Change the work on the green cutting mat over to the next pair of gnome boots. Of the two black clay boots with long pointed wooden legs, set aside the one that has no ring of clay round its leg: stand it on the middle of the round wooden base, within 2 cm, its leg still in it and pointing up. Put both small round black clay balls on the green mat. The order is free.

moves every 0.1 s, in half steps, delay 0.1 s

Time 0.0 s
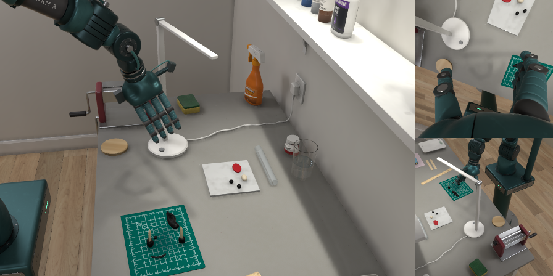C534 R467659503523595521554505416126t500424645i535574647m512574647r488574647l465574647

hold
Ri500503499l500503499
Ri500511495l500511495
Ri500520489l500520489
Ri500519489l500519489
Ri500516489l500516489
Ri500511491l500511491
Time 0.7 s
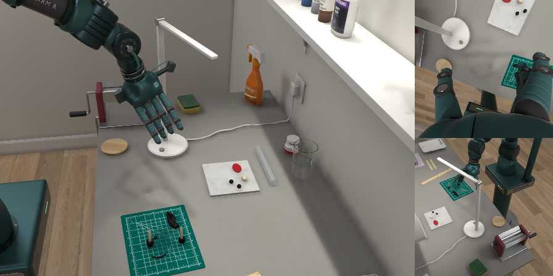C534 R467659503523595521554505416126t500424645i535594636m512574647r488574647l465594636

Ri500507494l500507494
hold
hold
R503504494t500504500m500496500r500496500
R506508482500498498500t500507500m500493500r500493500
R509514473498496498500t500510500m500491500r500491500
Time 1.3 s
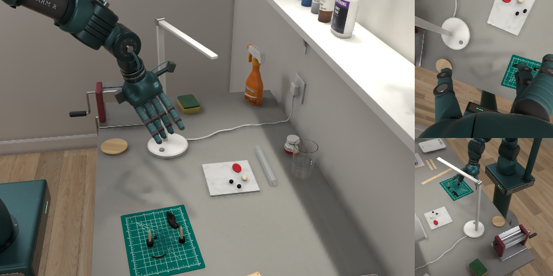C534 R467660503523595521554505416126t500425645i535602629m512572647r488572647l465602629

R510518463498494498500t500510499m500490499r500490499
R514524455498494496500t500509499m500490499r500490499
R517526447498492496500t500508500m500490500r500490500
R518530441498492496500t500507500m500490500r500490500
R520534436498492496500t500507499m500489500r500489500
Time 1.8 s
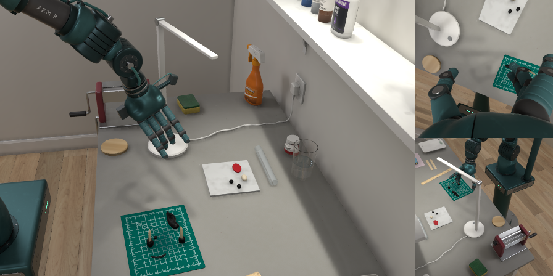C534 R471665492525595521559502419100t500438645i535602629m512556646r488556646l465602629

R522536432497490494500t500507499m500489500r500489500
R520536432497490494500t500508499m500489500r500489500
R521536430497490494500t500509500m500489500r500489500
R521534430497490494500t500510500m500488500r500488500
R520534432496492496500t500510500m500488500r500488500
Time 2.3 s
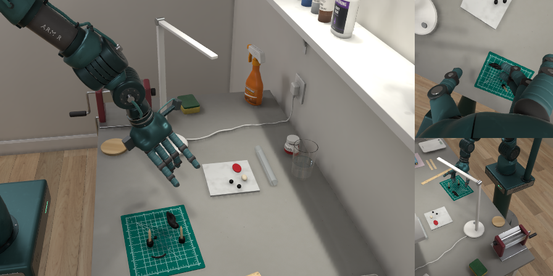C534 R476675474528594521566497425075t500447644i535602629m512540646r488540646l465602629

R520536432498492496500t500511500m500488500r500488500
R522536434499490494500t500510500m500489500r500489500
R522538434497490494500t500510500m500495500r500495500
R518536437496492496500t500511500m500496500r500496500
R515532445498492496500t500512500
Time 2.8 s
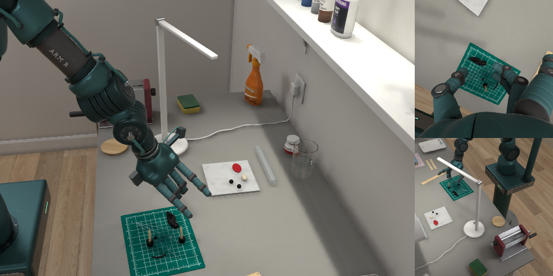C534 R482685455531593522573492432046t500460645i535602629m512524647r488524647l465602629

R514530453498494496500t500512500m500498500r500498500
R514528459498494496500t500501500
R511522469t500506498i500498502m500494498r500494498l500498502
R506518476498498498500t500503500i500501500m500499500r500499500l500501500
R503512486t500505500
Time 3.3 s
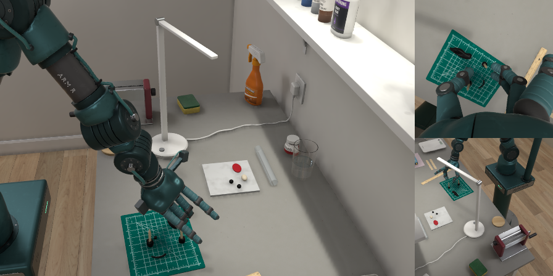C534 R486692443532592523576489436033t500470645i535602629m512521646r488521646l465602629

Rt500504500m500502501r500502501
Rt500504499i500499501m500498500r500498500l500499501
R500500500t500510497i500497502m500493498r500493498l500497502
Rt500500501i500501499m500501500r500501500l500501499
Rt500500501
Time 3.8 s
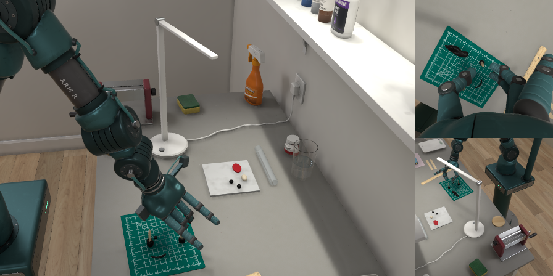C534 R487694441533592522577488437024t500476644i535601631m512518646r488518646l465601631

hold
hold
R504510502
R507524507t500502500m500499500r500499500
R511538509t500502499
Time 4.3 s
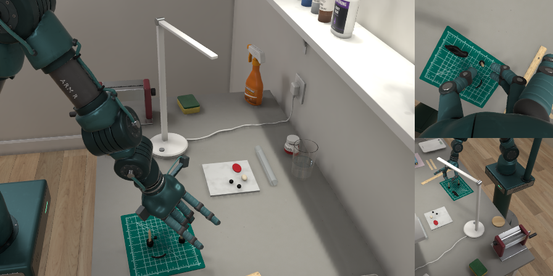C534 R487695441533592522576488437026t500476644i535602630m512521646r488521646l465602630

R513546509t500506498i500497502m500496499r500496499l500497502
R509550507t500501500i500501499m500501500r500501500l500501499
R506546505t500504499i500499500m500498499r500498499l500499500
R504536502t500499501i500502498m500500501r500500501l500502498
R502524500t500501500i500501500m500499500r500499500l500501500
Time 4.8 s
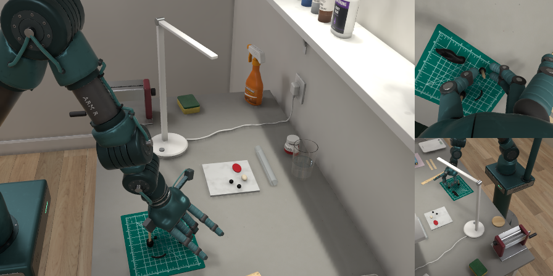C534 R489707443532592522577488437022t500479644i535601630m512519646r488519646l465601630

R500512500t500505499i500498502m500496499r500496499l500498502
Rt500499500i500501500m500500501r500500501l500501500
Rt500499501m500501501r500501501
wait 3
R498502500
R498504500
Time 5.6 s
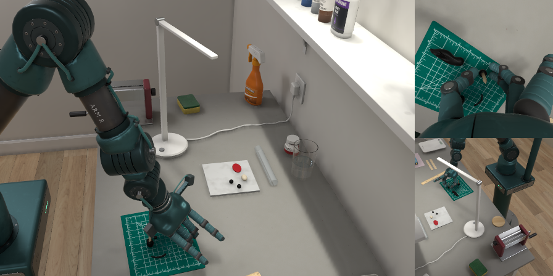C534 R490710444533592522576488437021t500479644i535603629m512518647r488518647l465603629

R498506500
R500506500
R500504500
R500500500
hold
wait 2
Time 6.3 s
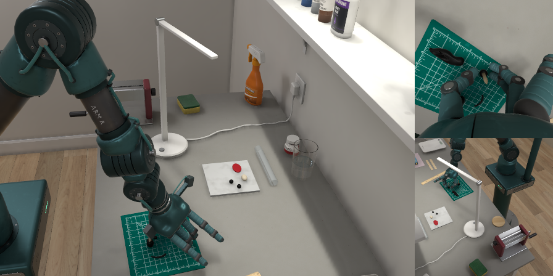C534 R489711444533592522576488437021t500479644i535603629m512518647r488518647l465603629

hold
Rt500499500
Rt500501500m500499500r500499500
Rt500505500m500495500r500495500
hold
Rt500505500m500495500r500495500
Rt500503499i500499501m500498499r500498499l500499501
Rt500503499i500496503m500498499r500497499l500496503
hold
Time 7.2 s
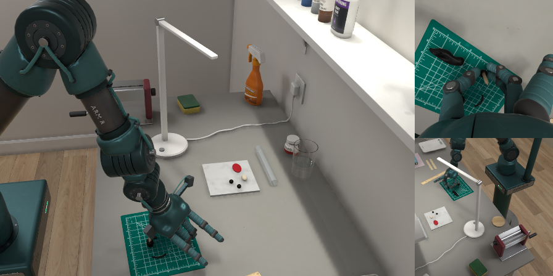C534 R489711444533592522576488437012t500483644i535602629m512513646r488514647l465602629

Ri500496504m500499500l500496504
Ri500496503l500496503
hold
hold
R495490506i500499501l500499501
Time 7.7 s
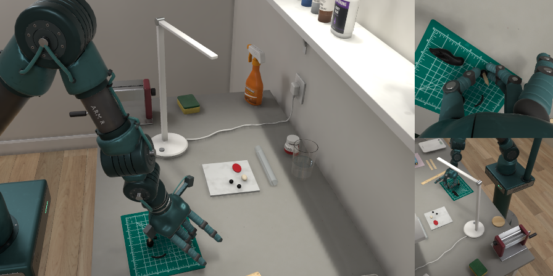C534 R489711444533592522576488437011t500484644i535595635m512512646r488514647l465595635

R491480515
R483470527
R476464540500498502500
R467460557500494500500
R457462572500490500500
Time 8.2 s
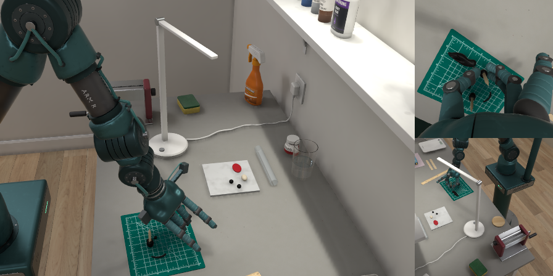C534 R485704451532592523577488438011t500484644i535595635m512512646r488514647l465595635

R450470582500490500500
R445480589500490500500
R443490595502488502500
R443496591502488502500
R443502593500488500500
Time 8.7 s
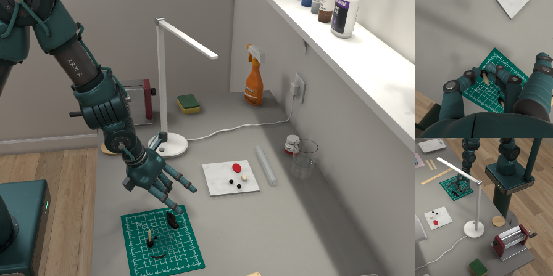C534 R471698474529592526583489446011t500484644i535595635m512512646r488514647l465595635

R445506593500488500500
R445508593502488500500
R443508595502488500500
R443506593500490500500
R443506593500490500500
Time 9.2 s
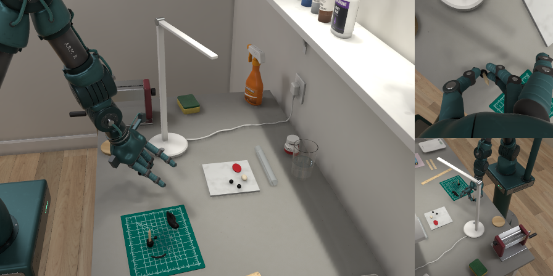C534 R455700500527592529588488455011t500484644i535595635m512512646r488514647l465595635

R443508593500488500500
R443510593500488500500
R443512595502488500500
R445514593502490500500
R448516585500490502500
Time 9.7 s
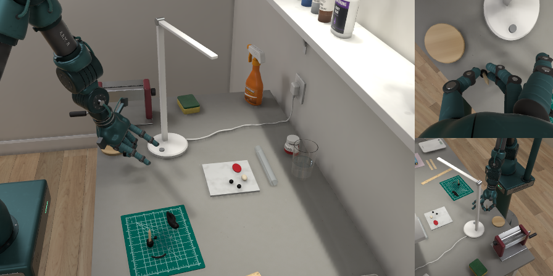C534 R440702525524592532593488464011t500484644i535595635m512512646r488514647l465595635

R452518580500490500500
R460520565502492500500
R467522551502494500500
R479518534
R488512521
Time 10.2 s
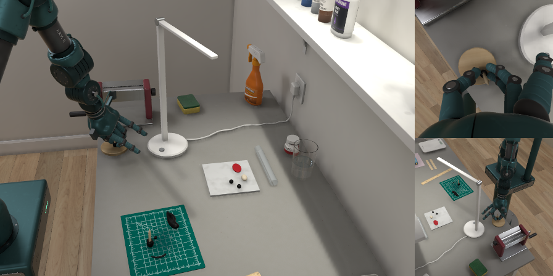C534 R428708543521592533595489471011t500484644i535595635m512512646r488514647l465595635

R495506512
hold
hold
hold
hold
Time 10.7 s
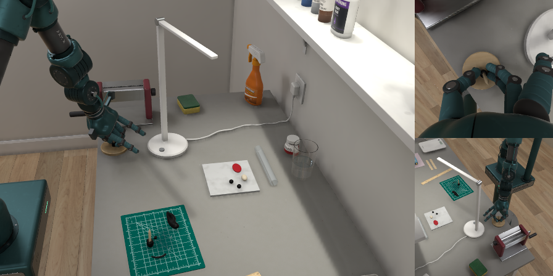C534 R427709545521592534595489471011t500484644i535595635m512512646r488514647l465595635

Rt500501499i500501499m500501500r500499499l500501499
R500500500498500500500t500498500i500504497m500504501r500502500l500504497
Rt500494500i500507495m500508500r500506500l500507495
Rt500493500i500506495m500509500r500507500l500506495
hold
Ri500502498l500502498
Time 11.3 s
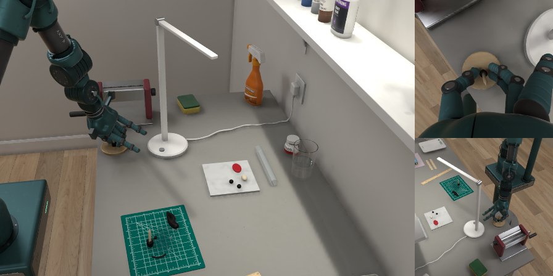C534 R427709545521592533595488471020t500480644i535601631m512518646r488519647l465601631

Ri500503497l500503497
hold
hold
Ri500504496l500504496
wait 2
R496482496
R493462489
R491446487
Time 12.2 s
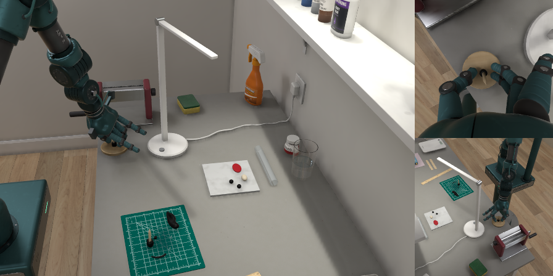C534 R427707545521592533595488471027t500477644i535600631m512522646r488521647l465600631

R494436483500504500500
R506430476500512500500
R523434468502518500500
R556460463500520498500
R584486462500522498500t500501500i500503498m500499500r500498500l500503498
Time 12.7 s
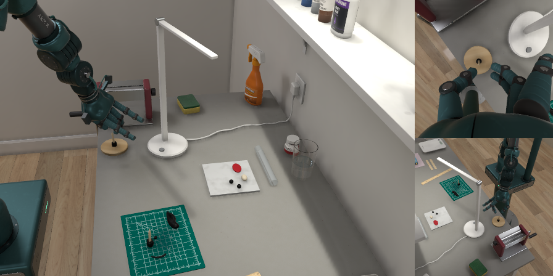C534 R428691539524592532592489463027t500477644i535600631m512522646r488521647l465600631

R596504461500524500500t500504500m500496500r500496500
R600510461500524498500r500496500
R598512463500524498500t500501500i500500499m500499500r500499500l500500499
R598514463502524498500t500502500i500497502m500499500r500499500l500497502
R598514463502522498500t500499500i500501499m500501500l500501499
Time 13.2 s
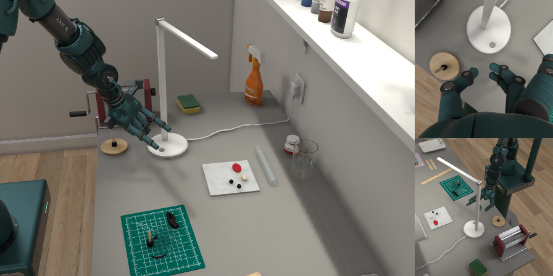C534 R453690528531591526582488444021t500479644i535602630m512519646r488518647l465602630

R598514465500522498500t500501500i500500501m500499500r500498500l500500501
R598514463500524498500t500501500i500499502l500499502
R596514463500524496500i500495504l500495504
R596514463500524496500i500501499r500501500l500501499
R596514465500522498500t500501500i500503498m500499500r500499500l500503498
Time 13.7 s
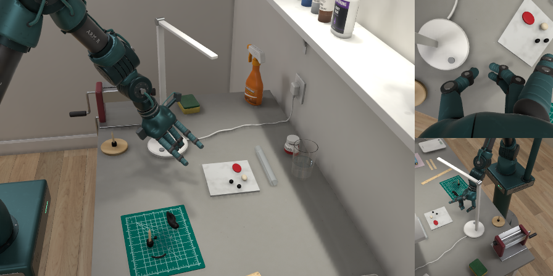C534 R480694518537591520568488428019t500480644i535599632m512518646r488516647l465599632

R598516463500522498500i500503497l500503497
R596518463500524498500t500501500i500500499l500500499
R596520465502524498500i500503498r500501500l500503498
R592520466500522498500
R577520469500518496500
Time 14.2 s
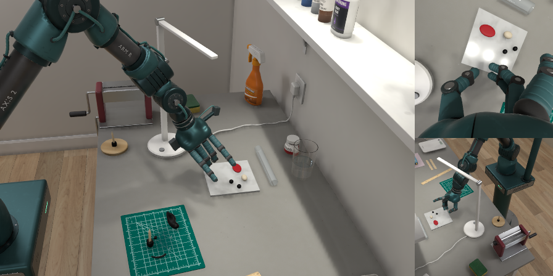C534 R507699508541590512551488415017t500481644i535600631m512517646r488516647l465600631

R563520474500516498500
R548518480
R536516485500504498500
R517510492
R504504498
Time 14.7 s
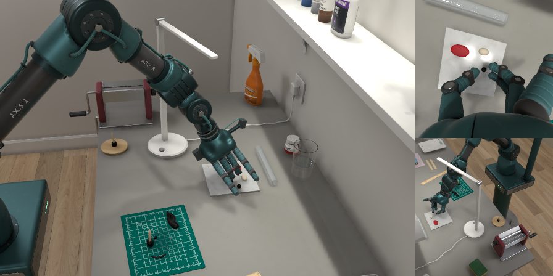C534 R523704502543590507540487409018t500481644i535603629m512517646r488517647l465603629

hold
hold
hold
R502512500
R502524498
R502526498
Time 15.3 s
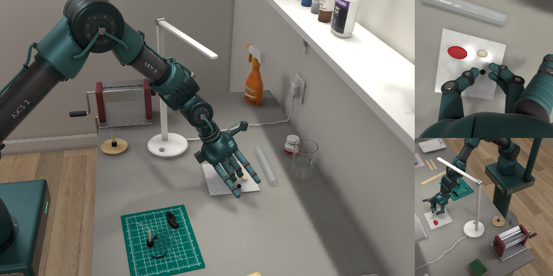C534 R524706501544590507540487409018t500481644i535603629m512517646r488517647l465603629

R500520500
R500512500
hold
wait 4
R498502500
R498504500
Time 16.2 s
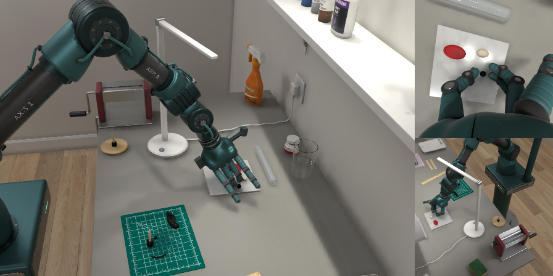C534 R524710501544590507540487409018t500481644i535603629m512517646r488517647l465603629

R500500500
Rt500499501
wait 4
Rt500500501r500499500
Rt500504500m500497500r500496500
Rt500505500m500496500r500495500
Rt500505500m500496500r500495500
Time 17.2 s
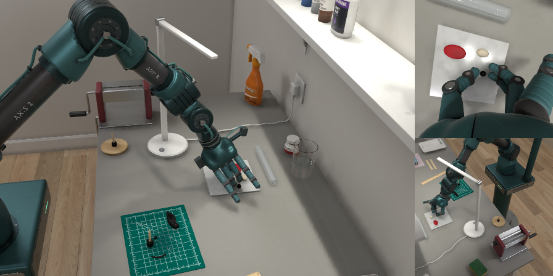C534 R524710501544590507540487409016t500482645i535603629m512517646r488516647l465603629

Rt500504500m500496500r500496500
Rt500502499i500499501m500499500r500498499l500499501
Rt500502499i500496503m500499500r500498499l500496503
Rt500502499i500495504r500498499l500495504
Ri500495504l500495504
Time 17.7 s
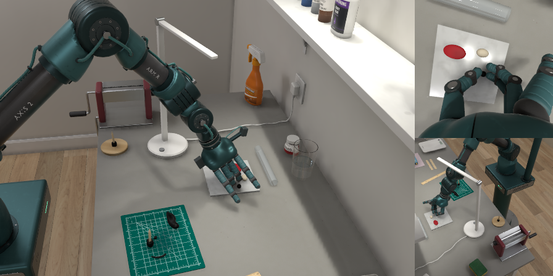C534 R524710501544590507540487409007t500487644i535600631m512512646r488512646l465600631

hold
Ri500497502l500497502
hold
Ri500499501l500499501
hold
R497496494
R491488485
R483482472
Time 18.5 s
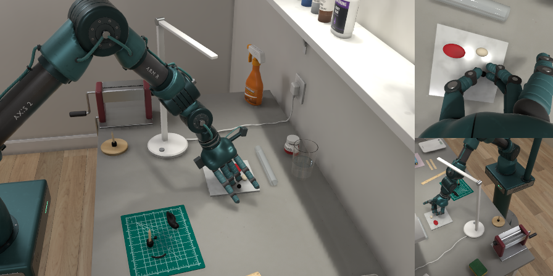C534 R523709500544590507540487409007t500487644i535596635m512512646r488512646l465596635

R474480459500500502500
R465480444500502502500
R458482430500504502500
R452484417500504504500
R446486413
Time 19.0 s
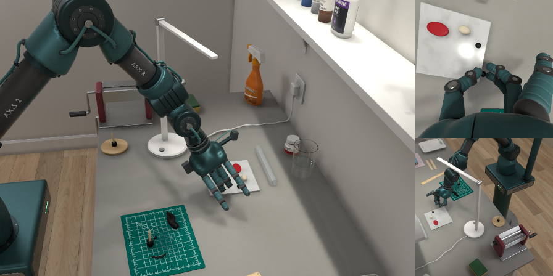C534 R514704486543590506538488409007t500487644i535595635m512512646r488511646l465595635

R444490410500502504500
R445494406500504504500
R444500408500504504500
R444506408498504504500
R448512415
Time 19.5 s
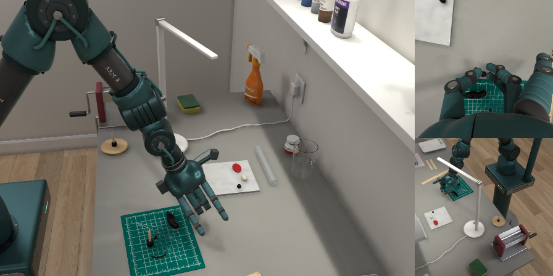C534 R499702461541591505536489408007t500487644i535595635m512512646r488511646l465595635

R451520421500504502500
R462524436500504502500
R472528453500502504500
R481528470
R488524481
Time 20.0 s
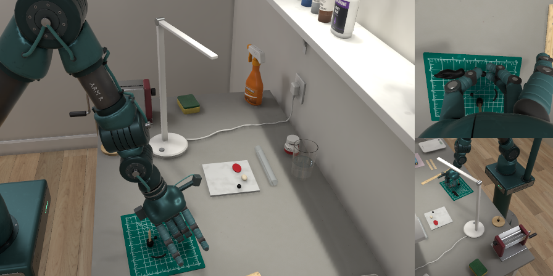C534 R488709443539592504534489407007t500487644i535595635m512512646r488511646l465595635

R495514491
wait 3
Rt500501500i500501500r500499500l500501500
Rt500497500i500504497m500502500r500502500l500504497
Rt500495500i500506495m500504500r500505500l500506495
Rt500494500i500506495m500505500r500505500l500506495
hold
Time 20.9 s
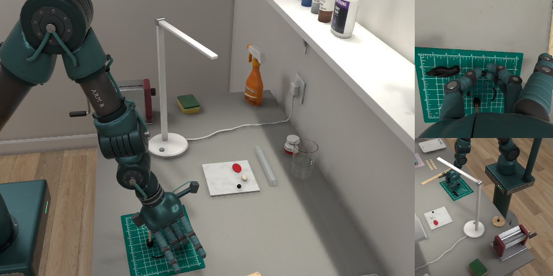C534 R487711442539592503534489407010t500485644i535599632m512514646r488513646l465599632

hold
hold
hold
R507488507
R514474517500496498500
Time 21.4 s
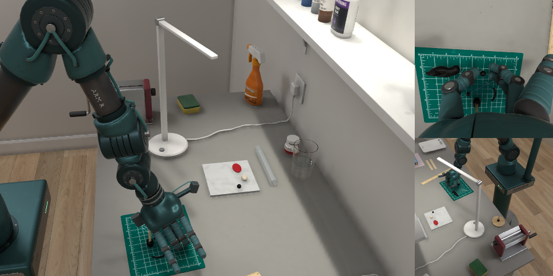C534 R487711442538592503534489407018t500481644i535603629m512517646r488517646l465603629

R527470535500486498500
R539474552500478498500
R552480567502472498500
R559484578502468498500
R564486584500466498500
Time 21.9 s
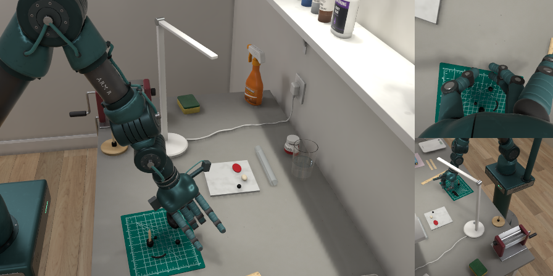C534 R498704455539591511550489414018t500481644i535603629m512517646r488517646l465603629

R565488582500466496500
R566490585502466496500
R566494585502466496500
R563498582502468496500
R561502580502468496500
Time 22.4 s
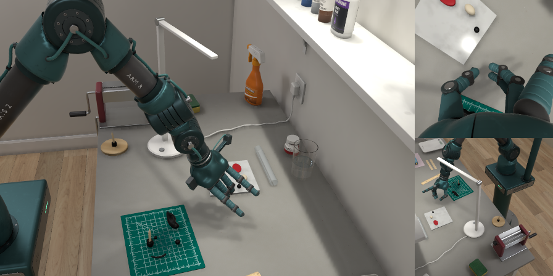C534 R515701478536590523574487434018t500481644i535603629m512517646r488517646l465603629

R556506572502470498500
R545510556502476498500
R534514543502484498500
R523514530502492498500
R513510515
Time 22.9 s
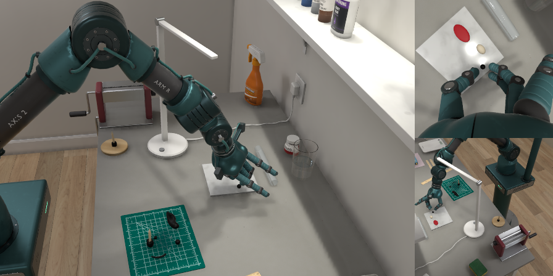C534 R528704495531590532587487452018t500481644i535603629m512517646r488517646l465603629

R504504504
hold
hold
hold
R500512500
R502524500
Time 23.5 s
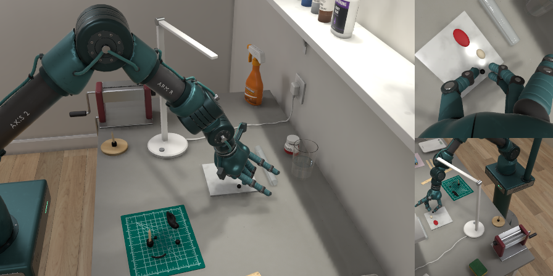C534 R529705496531589532587487452018t500481644i535603629m512517646r488517646l465603629

R502526500
R500520500
R500510500
hold
R500500500
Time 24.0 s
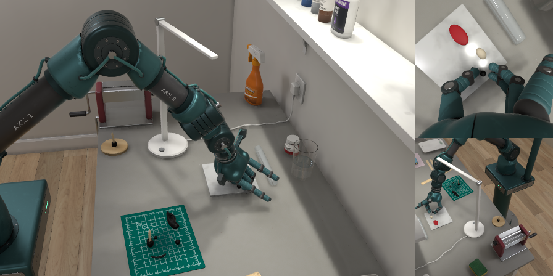C534 R529710496531589532587487452018t500481644i535603629m512517646r488517646l465603629

hold
hold
hold
R500504500
hold
R500500500
Rt500499501
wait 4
Rt500501500m500499500r500499500
Rt500505500m500496500r500495500
hold
Rt500505500m500496500r500495500
Rt500501500m500500501r500499500
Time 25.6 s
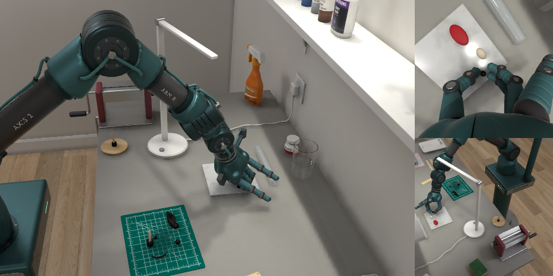C534 R529710496531589532587487452011t500484644i535603629m512514646r488513646l465603629

Rt500502500i500498502m500499500r500498500l500498502
Rt500502499i500497503m500498499l500497503
Ri500497503m500498499l500497503
Ri500497502l500497502
Rt500501500r500498499
hold
Ri500502498l500502498
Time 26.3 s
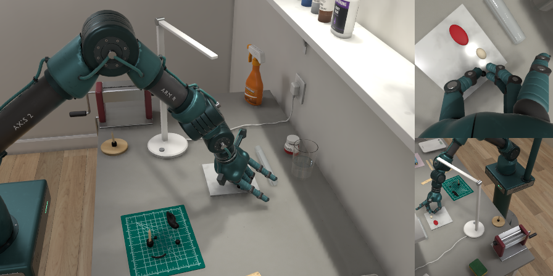C534 R529710496531589532587487452007t500487644i535595635m512512646r488512646l465595635

hold
Ri500504497l500504497
hold
R498498498
R493494493
R485486487
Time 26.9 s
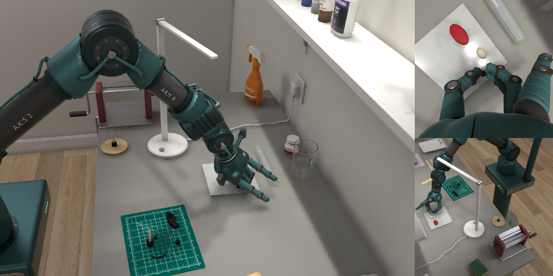C534 R529710496531589532587487452007t500487644i535598634m512512646r488511646l465598634

R472480475500504500500
R459476464498510502500
R446474451498514504500
R435474442498518504500
R426478435498520502500
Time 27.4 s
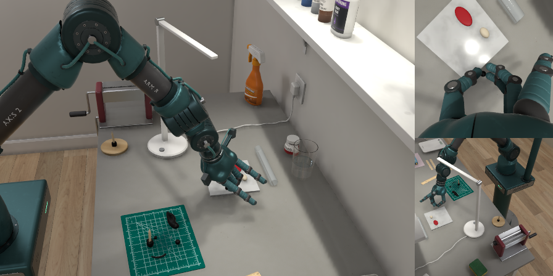C534 R518704486533590529583487445007t500487644i535598633m512512646r488511646l465598633

R420480430498522502500
R419484426498522504500
R420488428497520506500
R418496428498520504500
R422506430498520504500
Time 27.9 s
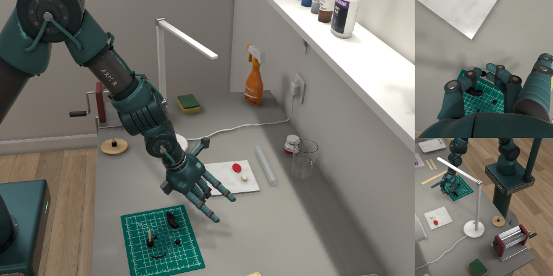C534 R497699467536591521571488430007t500487644i535598633m512512646r488511646l465598633

R426520435498520504500
R435532444498518504500
R452542457498516504500
R469544471498512502500
R481534484500506502500
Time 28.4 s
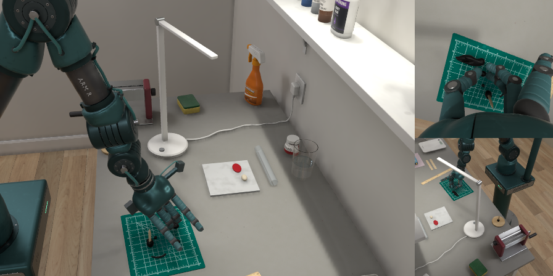C534 R480707452536592513558489420007t500487644i535598633m512512646r488511646l465598633

R489522491500502502500
R496512496
hold
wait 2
Rr500499500
Rt500498500i500502498m500502500r500502500l500502498
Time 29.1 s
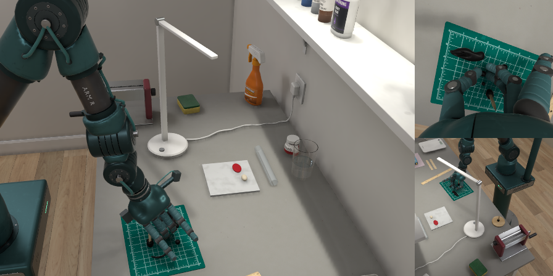C534 R478711450536593513557489419007t500487644i535598633m512512646r488511646l465598633

Rt500495500i500504496m500504500r500505500l500504496
Rt500494500m500505500r500505500
Ri500503498l500503498
hold
R500494500i500504496l500504496
R498484500
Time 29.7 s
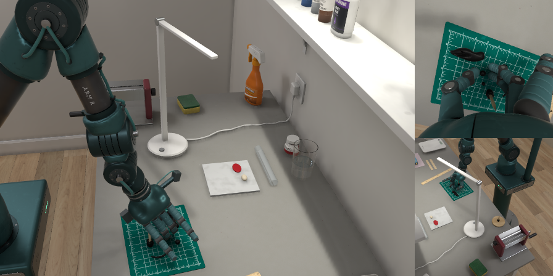C534 R478711450536593513557489419017t500481644i535600632m512517646r488516646l465600632

R498470500
R496456498
R494442497
R492430497
R490422497t500496500m500504500r500505500
